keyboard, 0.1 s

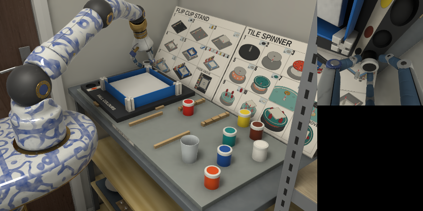R -70 577 1425, 13 96 24, -56 -13 82, 48, tips 0 -32 146, 27 16 146, -28 16 147. Base. Camera 644, -1 49 87, 100 3 0

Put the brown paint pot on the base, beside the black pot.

> r5 z3
